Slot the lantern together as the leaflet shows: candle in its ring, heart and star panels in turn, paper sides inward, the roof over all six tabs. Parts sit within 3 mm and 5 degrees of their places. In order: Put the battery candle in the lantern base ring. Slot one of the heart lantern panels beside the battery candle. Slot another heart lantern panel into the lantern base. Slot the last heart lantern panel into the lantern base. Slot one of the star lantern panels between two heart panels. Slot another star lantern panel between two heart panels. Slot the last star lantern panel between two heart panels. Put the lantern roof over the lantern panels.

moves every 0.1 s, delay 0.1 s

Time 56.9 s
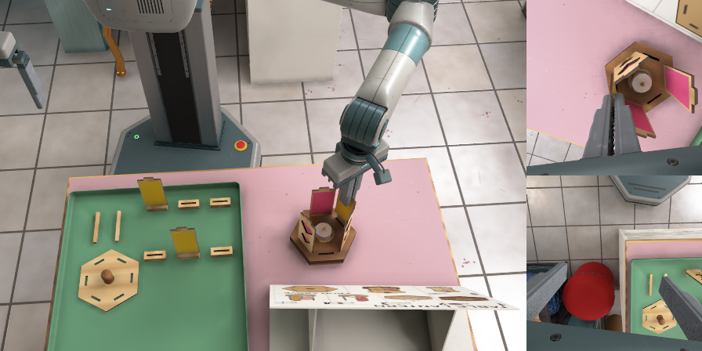C556 R363725454500600500599500489128e287671489 L538768420500600500417500444003e570699500

hold
L498499501
L499500501
L500501502
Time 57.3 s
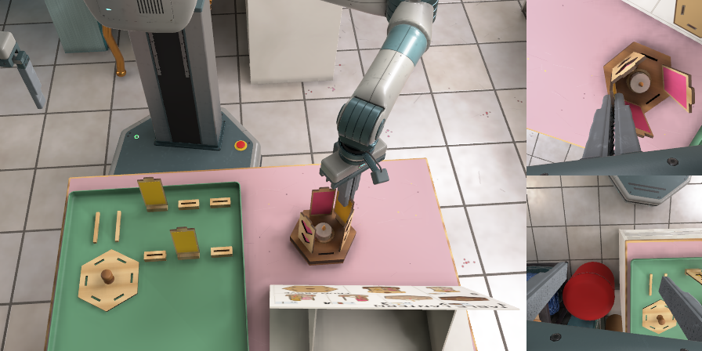C556 R363725454500600500599500489128e287671489 L537768420501600500417500444003e570698499

L499502501
L499502501
L499502501
L499503501
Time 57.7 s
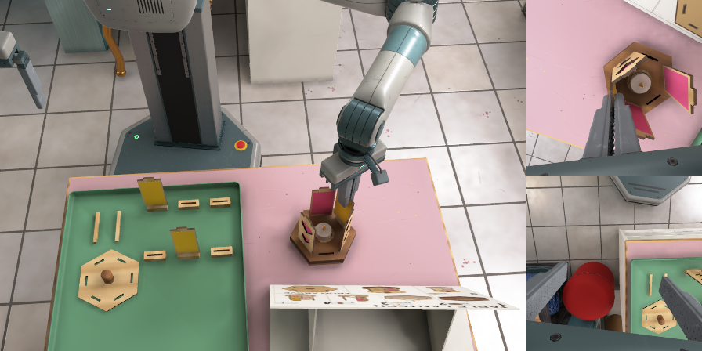C556 R363725454500600500599500489128e287671489 L538770420501600500417500444003e570699499

L499504501
L499505501
L499505501
L499505501
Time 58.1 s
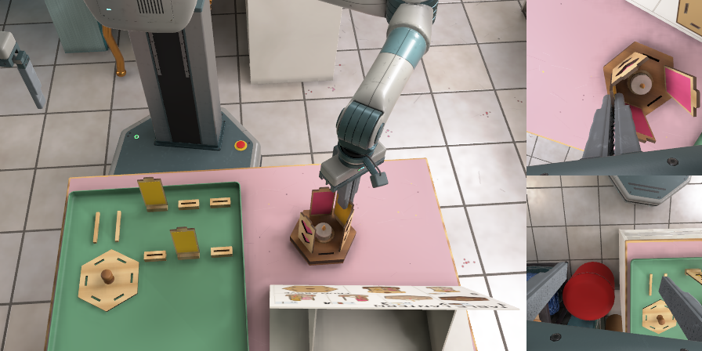C556 R363725454500600500599500489128e287671489 L538772420501600500417500444003e570699499

hold
hold
hold
hold
L499499501500500500519
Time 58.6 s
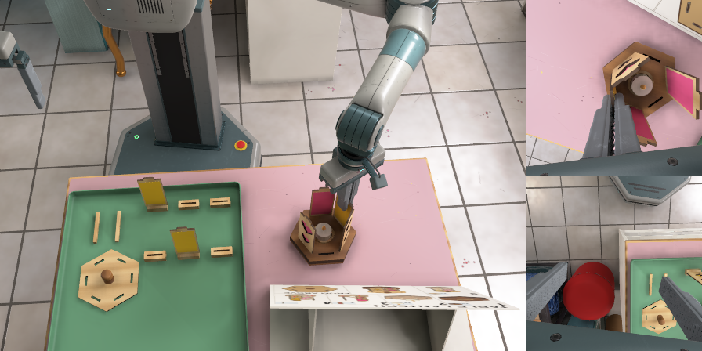C556 R363725454500600500599500489128e287671489 L538773420501600500417500444003e570700499

hold
hold
hold
L499494502
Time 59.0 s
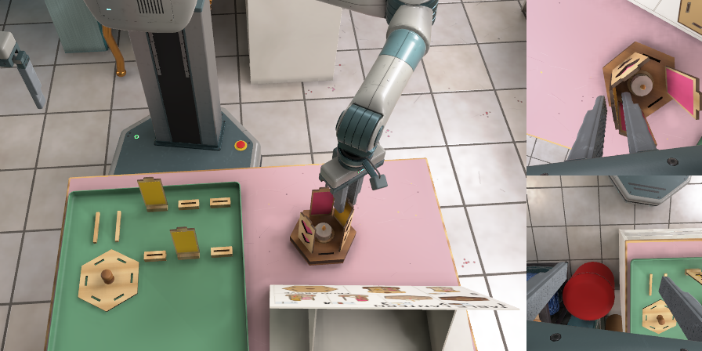C556 R363725454500600500599500489128e287671489 L538773420501600500417500444022e570700499

L499487502
L499479502
L499473501
L494473500500499500500
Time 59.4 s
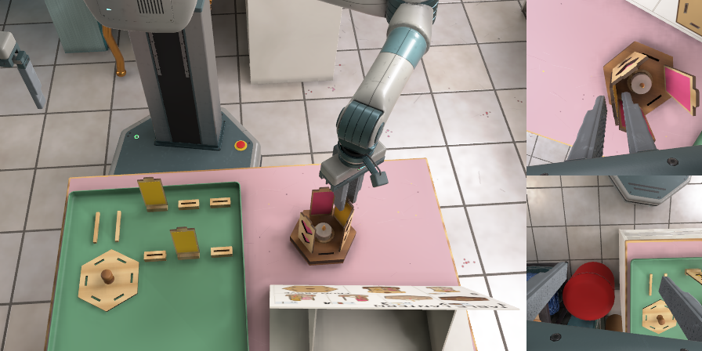C556 R363725454500600500599500489128e287671489 L537769420500600500417500444022e570699499

L483476499500496500500
L468480497500493500500
L452481495500489500500
L440480493500484500500e478483468
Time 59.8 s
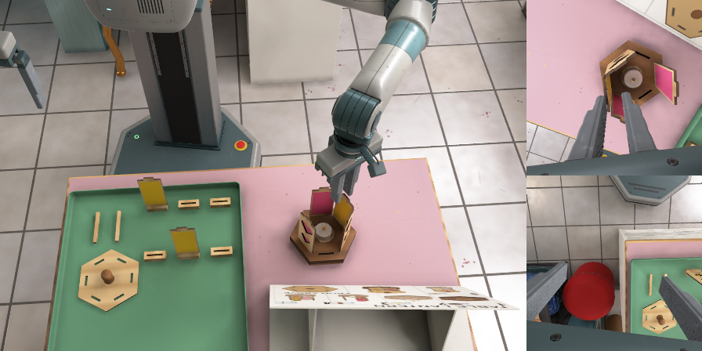C556 R363725454500600500599500489128e287671489 L531761419500600499420500440022e568696495

L431480491500478500500e471480461
L426482490500472500500e466479458
L424487489500468501500e462480457
L424493487500465501500
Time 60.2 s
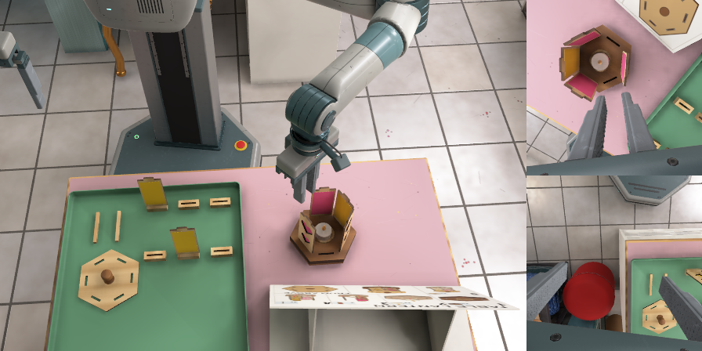C556 R363725454500600500599500489128e287670489 L508755416501600500439500421022e558689482

L424500486500464501500
L424506485500465501500
L424510484500467501500
L427512484500472500500
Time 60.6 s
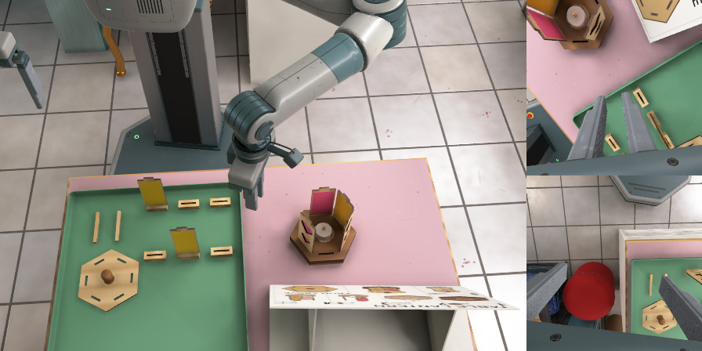C556 R363725454500600500599500489128e287670489 L482755410500600500476500403022e542685467

L432513485500478500500
L440512487499484500500e450500469
L450511489499488501500e458501476
L462509492499493501500
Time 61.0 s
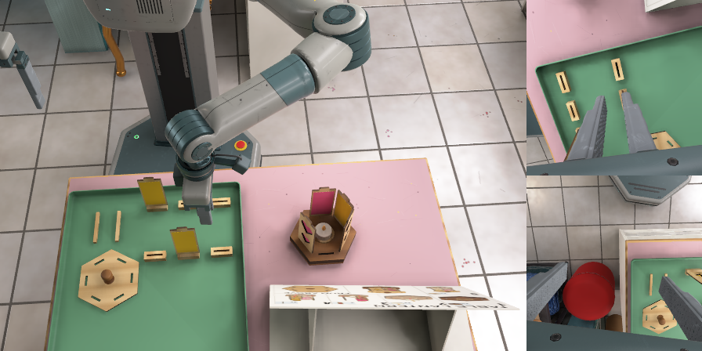C556 R363725454500600500599500489128e287670489 L459760405501600500502500400022e525684456

L474507494
L484505497
hold
hold
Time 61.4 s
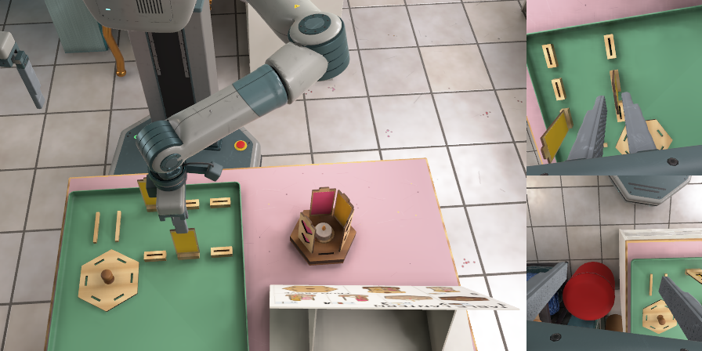C556 R363725454500600500599500489128e287670489 L450763403500600500506500400022e518685453

hold
hold
hold
hold
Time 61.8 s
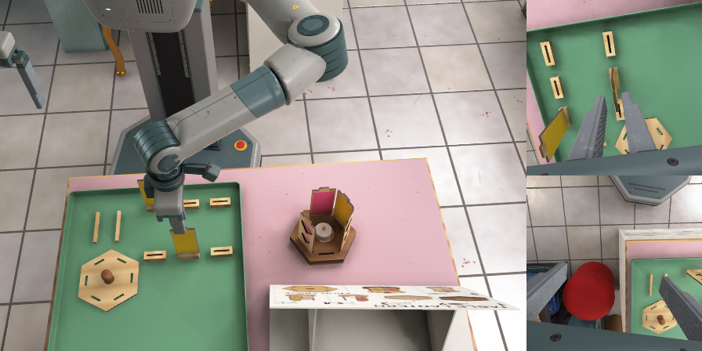C556 R363725454500600500599500489128e286670489 L450763403500600500506500400022e519685453

L501499500
L502499500500499500500
hold
hold
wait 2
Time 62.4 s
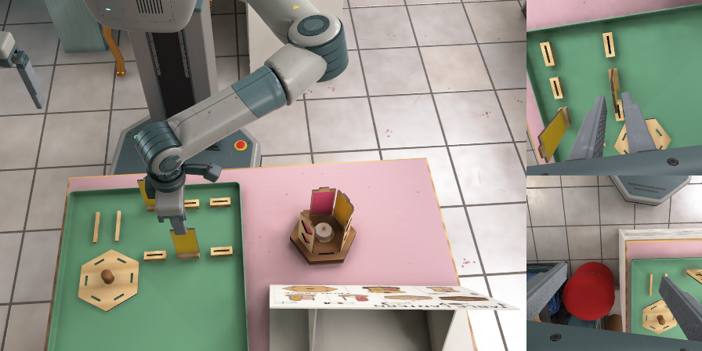C556 R363725454500600500599500489128e286670489 L451763402500600500507500400022e519685453

L500505502
L501513502
L501522502
L501526502
L500523502
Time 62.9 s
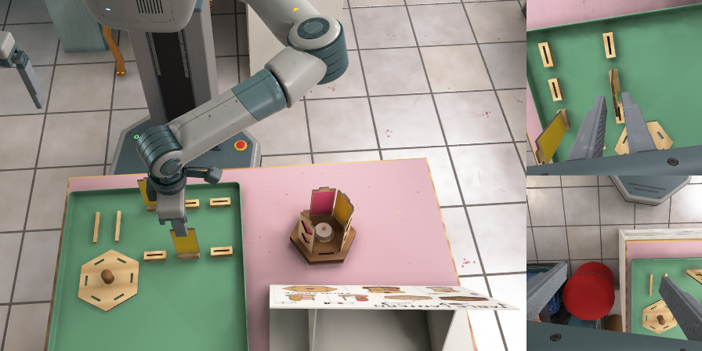C556 R363725454500600500599500489128e286670489 L451768403500600500507500400022e519689452

L500517501
L500509501
hold
hold
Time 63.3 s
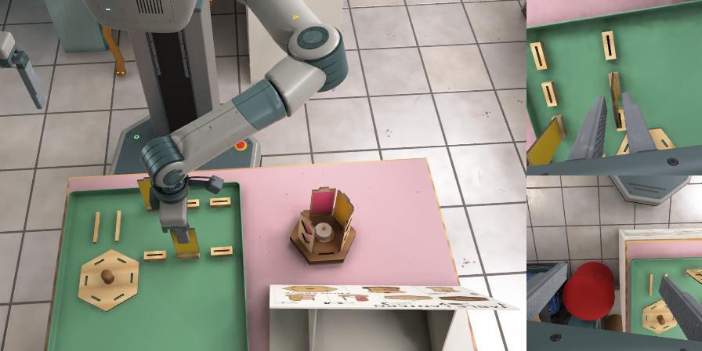C556 R363725454500600500599500489128e286670489 L451774403500600500507500400022e519691452

hold
L500499501500500500478
hold
hold
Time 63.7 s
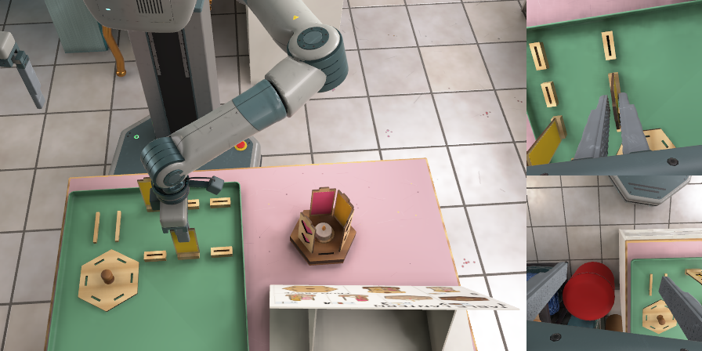C556 R363725454500600500599500489128e286670489 L451774403500600500507500400003e519691452

hold
L500495502
L500487502
L502481501500502500500
L507478500500505500500
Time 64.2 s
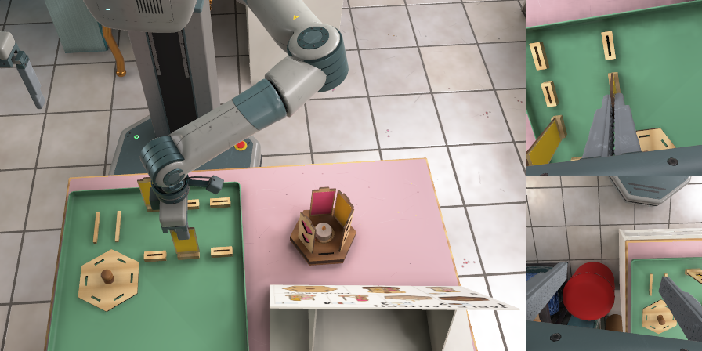C556 R363725454500600500599500489128e286670489 L451772403500600500507500400003e519690452

L516480497500511500500
L528483494500519500500
L538486491500529500500
L545488490500537500500
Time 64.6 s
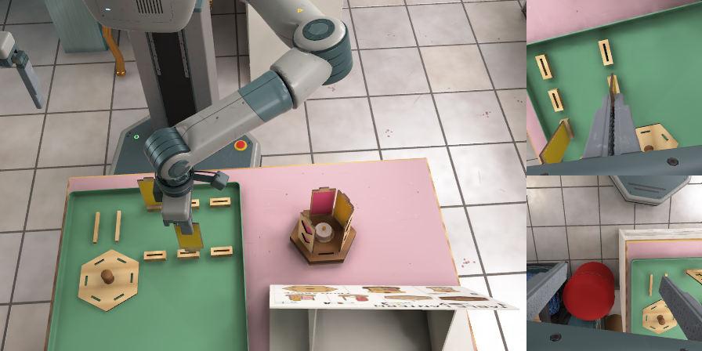C556 R362725454500600500599500489128e286670489 L457765401500600500492500400003e524688455

L545489490500543500500
L542490492500546500500e519501511
L538492493500547499500
L535493494499547499500
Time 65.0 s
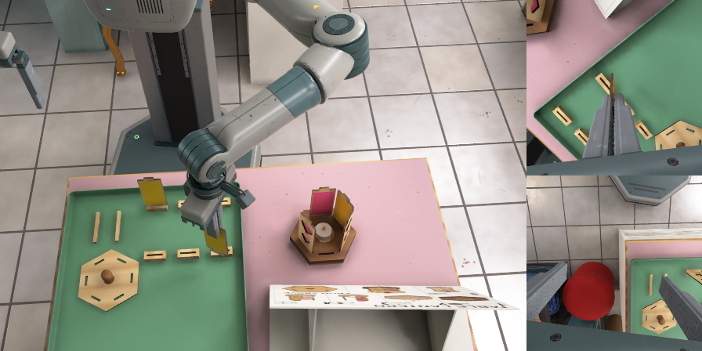C556 R363725454500600500599500489128e286670489 L472762398500600500444500417003e532689459

L533494495500547499500
L532495495500547500500
L530495495500548500500
L529496496500548500500
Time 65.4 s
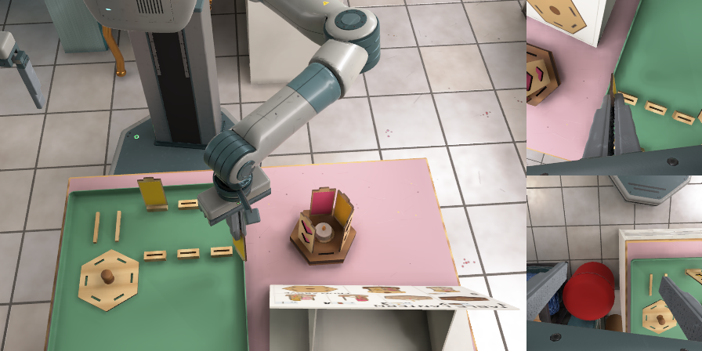C556 R363725454500600500599500489128e286670489 L483760395500600500409500459003e537691462

L528497497499547500500
L528497497499547500500
L529498497500547500500e509502507
L530499497500547499500
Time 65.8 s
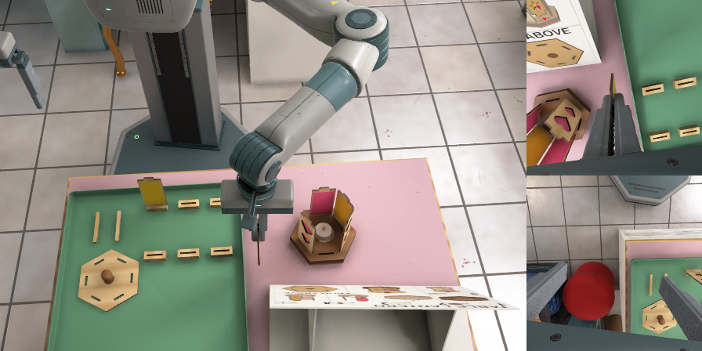C556 R363725454500600500599500489128e286670489 L494759394500600500402500521003e542692465

L532501497500547499500
L532502498500548499500
L536503499500548500500
L539503500500547500500
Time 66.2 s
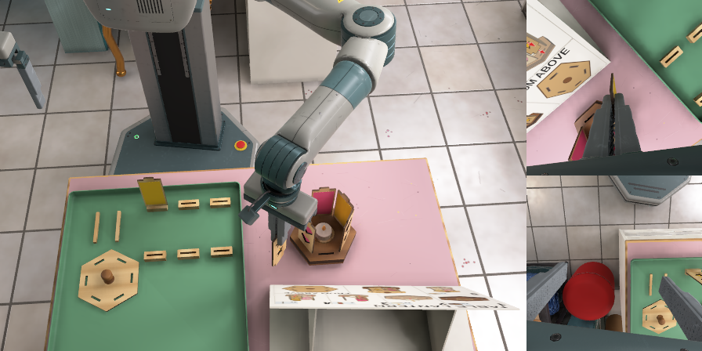C556 R363725454500600500599500489128e286670489 L504760392500600500424500565003e545694468

L542504504500546500500
L544506509500543500500
L541510515500539499500
L536514520500532499500
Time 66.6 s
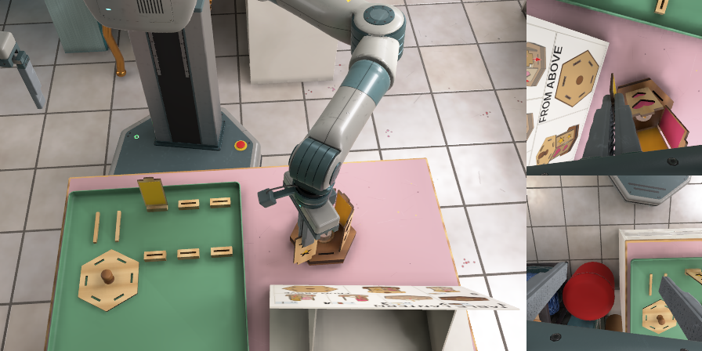C556 R363725454500600500599500489128e286670489 L519762394500600500467500595003e552697474

L526515521500522500500
L517513518500512500500
L509509513
hold
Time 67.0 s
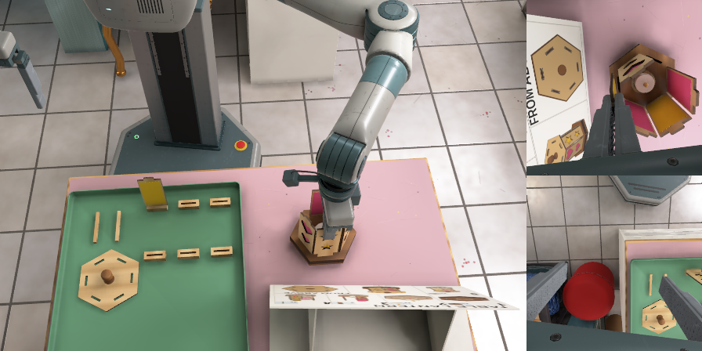C556 R363725454500600500599500489128e286670489 L528767400500600500492500600003e558700481

hold
hold
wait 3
L498498502
hold
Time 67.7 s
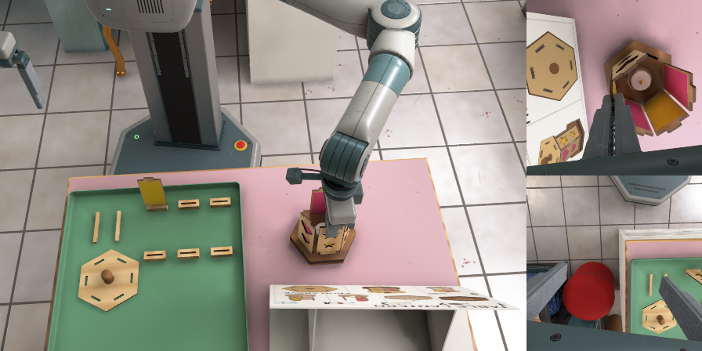C556 R363725454500600500599500489128e287670489 L528768401500600500492500600003e559700481

hold
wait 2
L498499501500501500500
hold
L498500501
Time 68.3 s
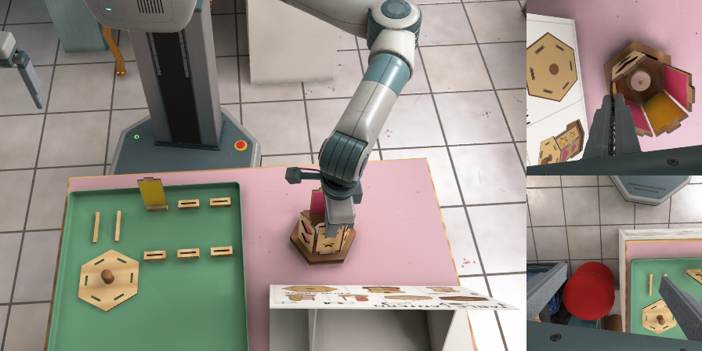C556 R363725454500600500599500489128e287670489 L528768401500600500493500600003e559700481

L498501501
L499502501
L499502501
L499502501
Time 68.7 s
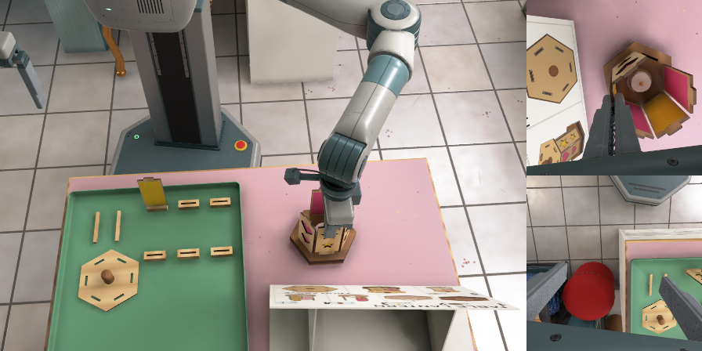C556 R363725454500600500599500489128e287670489 L528769401500600500493500600003e558700481

L499502501
L499504501e498500498
L499505501e498500498
L499505501e498501498
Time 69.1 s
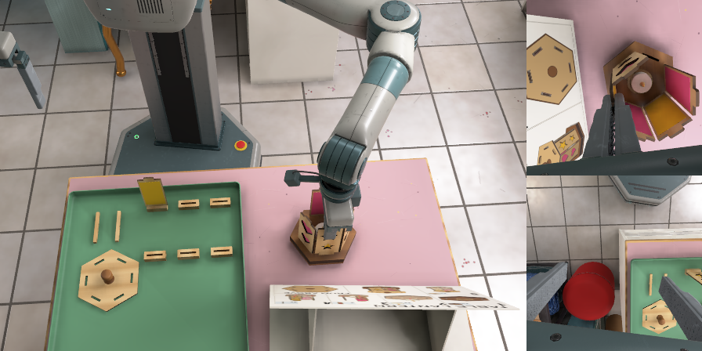C556 R363725454500600500599500489128e287670489 L528771401500600500493500600003e558701481

L499504501e498501498
L499503501
hold
hold
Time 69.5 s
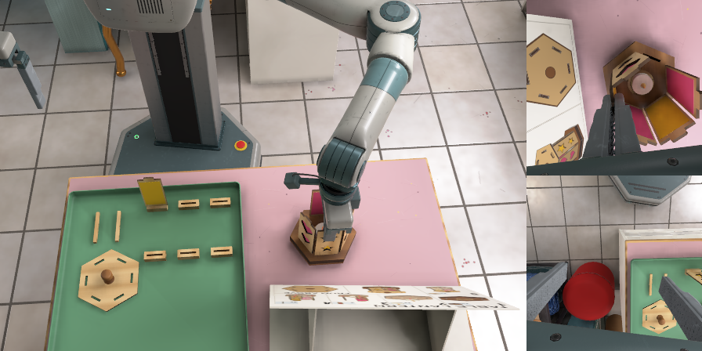C556 R363725454500600500599500489128e287670489 L528773401500600500493500600003e558701481

hold
L500499502500500500519
hold
hold
L499498501
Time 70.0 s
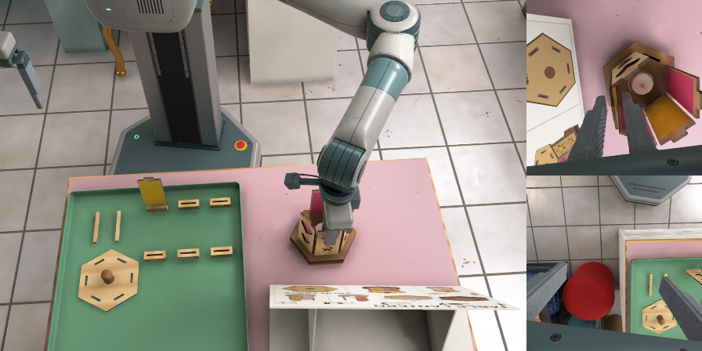C556 R363725454500600500599500489128e287670489 L528773401500600500493500600022e558701481

L499494501
L499487501
L499479501
L499473501
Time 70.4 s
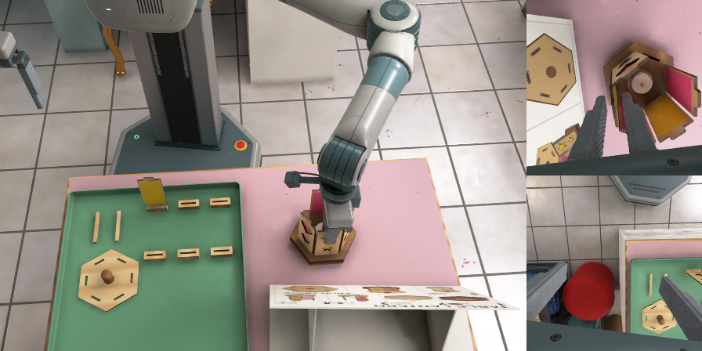C556 R363725454500600500599500489128e287670489 L528770401500600500493500600022e558700481

L493473503
L482477505
L467482508
L452482511
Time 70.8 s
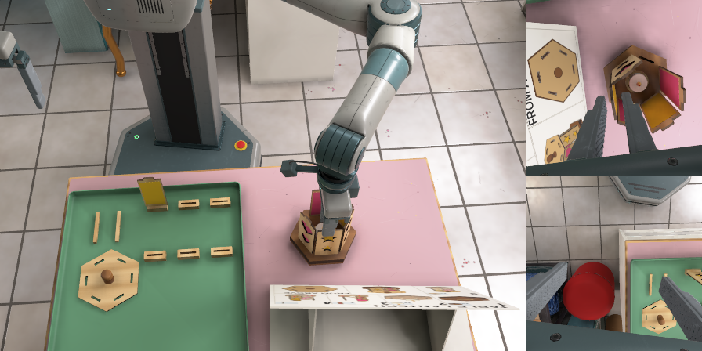C556 R363725454500600500599500489128e287670489 L523762402500600500493500600022e558697480

L440482515e486490486
L432481518e482486483
L427483520
L425484521
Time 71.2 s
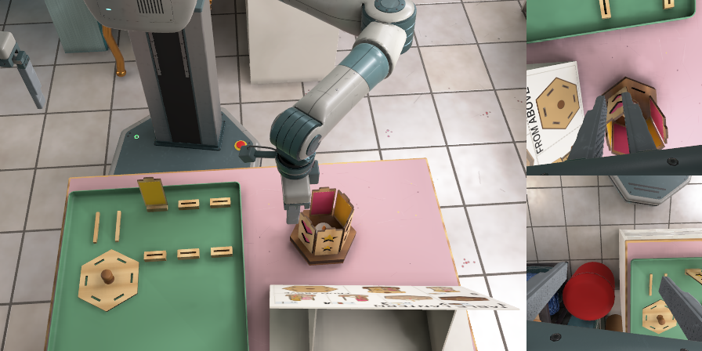C556 R363725454500600500599500489128e287670489 L498755408501600500493500600022e552693475

L424489523
L425494525
L425499527e467492474
L426504529e464494473
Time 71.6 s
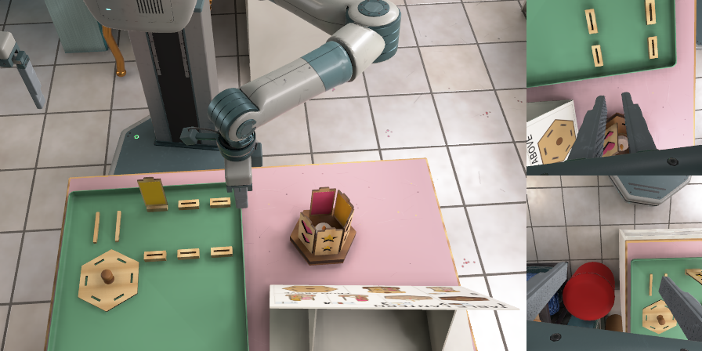C556 R363725454500600500599500489128e287670489 L476754415501600500493500600022e543690467

L427508530e461494473
L428511530e458498472
L431512530e456499473
L435512529e456500475
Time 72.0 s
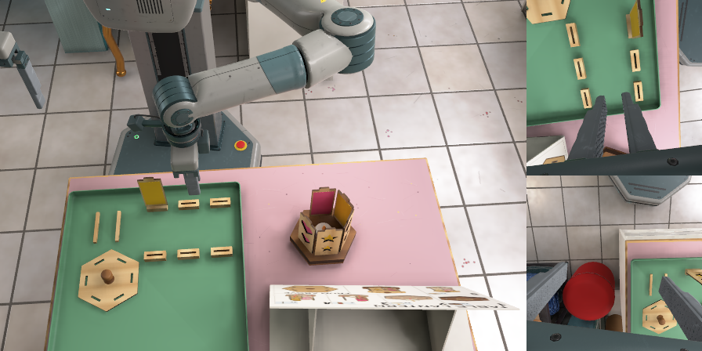C556 R363725454500600500599500489128e287670489 L451757424501600500493500600022e529688458

L444512526
L453511522
L464509517
L475506512
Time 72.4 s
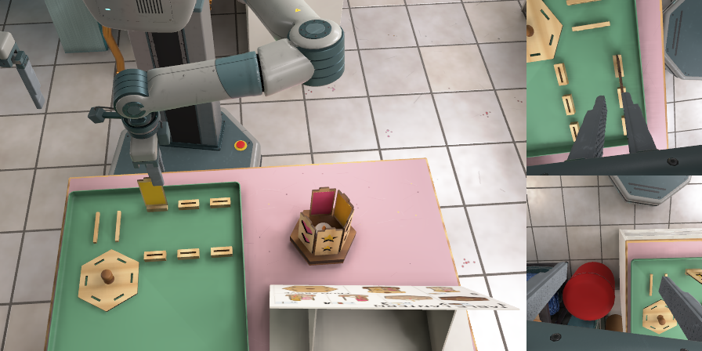C556 R362725454500600500599500489128e287670489 L432762433501600500493500600022e516688451

L485504508
L493502504
hold
hold
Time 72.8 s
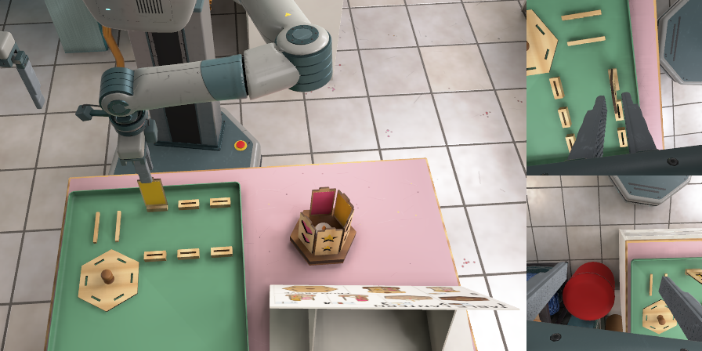C556 R362725454500600500599500489128e287670489 L429763434500600500493500600022e512689450

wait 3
L501499501
hold
hold
L502506501
L502513501
L503522501
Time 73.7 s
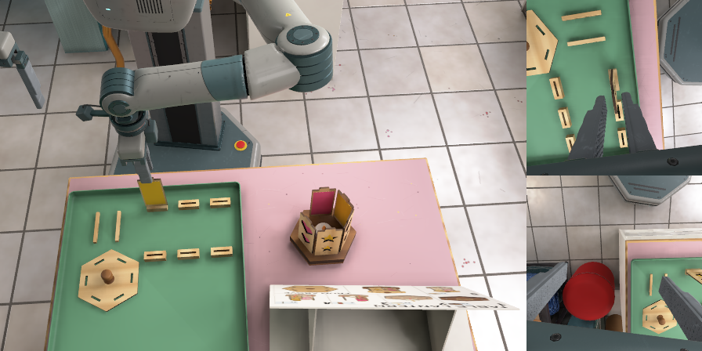C556 R362725454500600500599500489128e286670489 L430764434500600500493500600022e513690450

L502525500
L501523500
L500518501
L500510501
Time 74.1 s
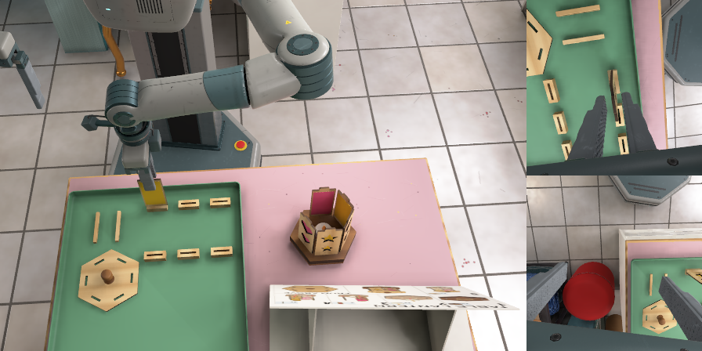C556 R363725454500600500599500489128e286670489 L430772433500600500493500600022e513695449

hold
hold
hold
L500499501500500500478
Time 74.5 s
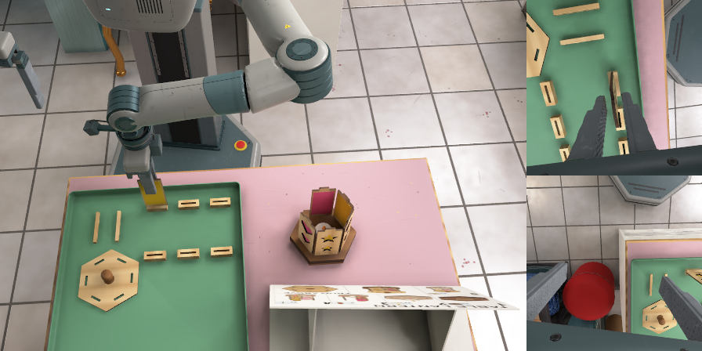C556 R362725454500600500599500489128e286670489 L430774433500600500493500600022e513695449

hold
hold
hold
L501495501
L501487501
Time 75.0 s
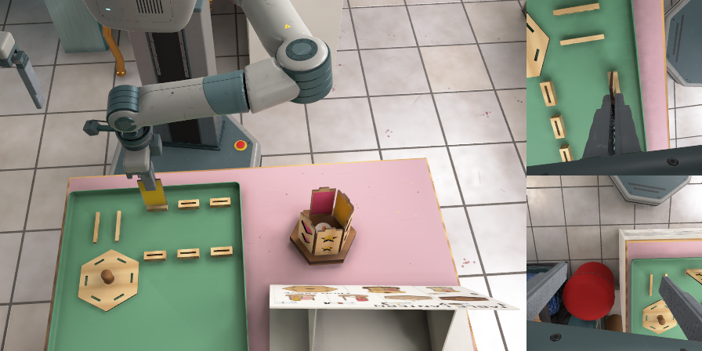C556 R362725454500600500599500489128e286670489 L430773434500600500493500600003e513695449

L503481501e503487503
L507478500499499500500
L518480498499496500500
L533482496500492500500
